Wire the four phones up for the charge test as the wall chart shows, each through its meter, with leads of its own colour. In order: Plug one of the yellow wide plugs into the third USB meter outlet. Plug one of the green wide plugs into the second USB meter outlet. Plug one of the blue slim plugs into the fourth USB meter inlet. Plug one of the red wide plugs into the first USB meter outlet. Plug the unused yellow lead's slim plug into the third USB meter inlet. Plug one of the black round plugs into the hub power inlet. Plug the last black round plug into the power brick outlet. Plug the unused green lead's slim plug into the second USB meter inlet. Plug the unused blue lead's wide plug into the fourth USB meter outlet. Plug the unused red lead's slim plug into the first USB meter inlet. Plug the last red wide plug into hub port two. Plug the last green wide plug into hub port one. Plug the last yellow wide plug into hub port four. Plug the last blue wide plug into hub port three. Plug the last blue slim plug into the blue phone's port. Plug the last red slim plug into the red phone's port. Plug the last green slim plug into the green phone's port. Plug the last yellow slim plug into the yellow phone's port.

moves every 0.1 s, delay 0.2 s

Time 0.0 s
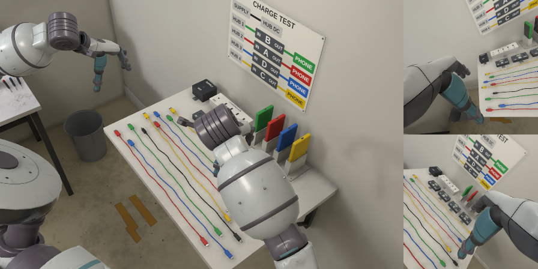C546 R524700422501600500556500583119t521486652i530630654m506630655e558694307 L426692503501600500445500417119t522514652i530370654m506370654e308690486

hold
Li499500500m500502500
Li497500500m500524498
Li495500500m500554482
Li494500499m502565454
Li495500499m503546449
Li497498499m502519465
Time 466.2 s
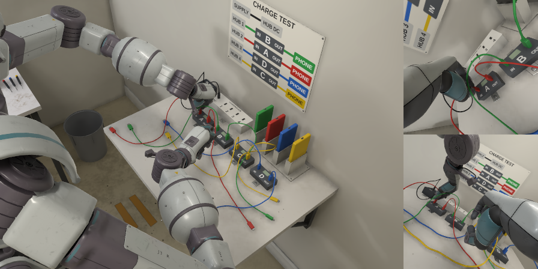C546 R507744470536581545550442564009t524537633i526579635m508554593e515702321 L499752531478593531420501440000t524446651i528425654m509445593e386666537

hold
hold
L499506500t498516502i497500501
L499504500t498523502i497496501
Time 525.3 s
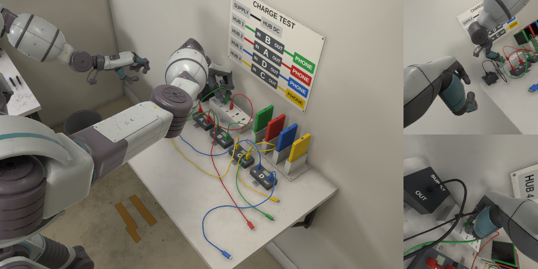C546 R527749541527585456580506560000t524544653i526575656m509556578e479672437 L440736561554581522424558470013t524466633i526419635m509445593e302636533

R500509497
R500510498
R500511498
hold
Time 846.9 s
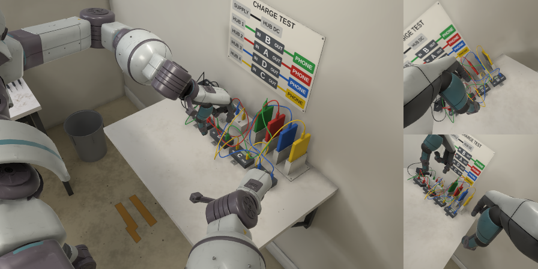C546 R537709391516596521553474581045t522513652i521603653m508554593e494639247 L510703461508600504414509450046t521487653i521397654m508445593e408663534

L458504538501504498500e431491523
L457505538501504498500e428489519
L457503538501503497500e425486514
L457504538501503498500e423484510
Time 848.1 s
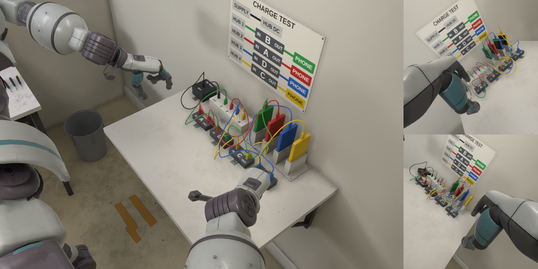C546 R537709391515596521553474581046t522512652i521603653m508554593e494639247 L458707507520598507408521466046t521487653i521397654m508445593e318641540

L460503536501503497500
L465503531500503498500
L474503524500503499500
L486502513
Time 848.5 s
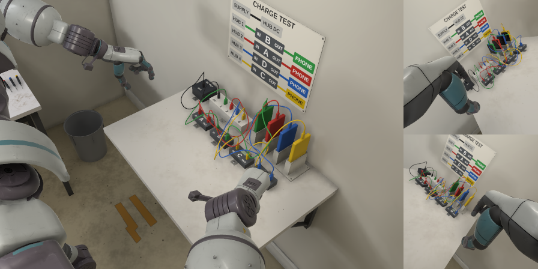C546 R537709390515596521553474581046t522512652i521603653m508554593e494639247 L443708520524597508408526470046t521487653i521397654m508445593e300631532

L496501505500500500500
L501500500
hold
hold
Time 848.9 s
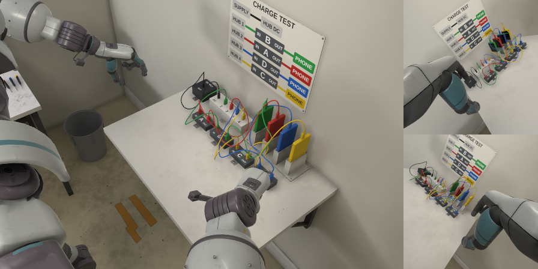C546 R537709391515597521553474581046t522512652i521603653m508554593e494639247 L438709525525596508408526472046t521487653i521397654m508445593e293625527

hold
hold
hold
hold
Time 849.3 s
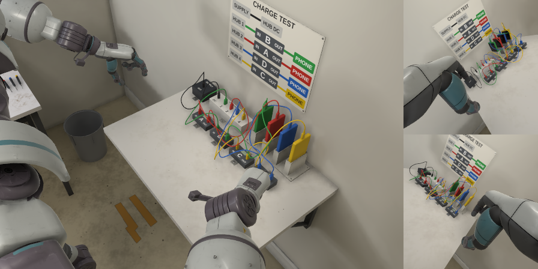C546 R537709391515597521553474581046t522512652i521603653m508554593e494639247 L438709525525597508408526472046t521487653i521397654m508445593e293625527

hold
hold
hold
hold
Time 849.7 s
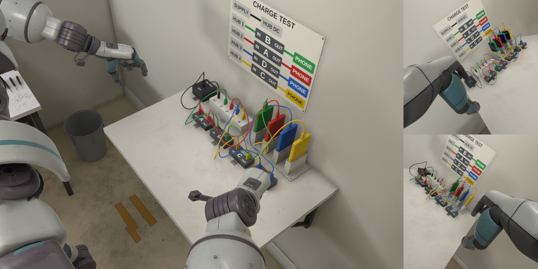C546 R537709391515597521553474581046t522512652i521603653m508554593e494639247 L438709525525597508408526472046t521487653i521397654m508445593e293625527

hold
hold
hold
hold
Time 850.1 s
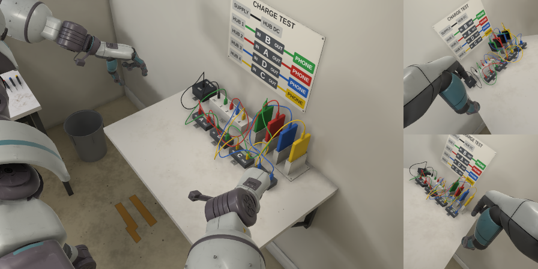C546 R537709391515597521553474581046t522512652i521603653m508554593e494639247 L438709525525597508408526472046t521487653i521397654m508445593e293625527

done
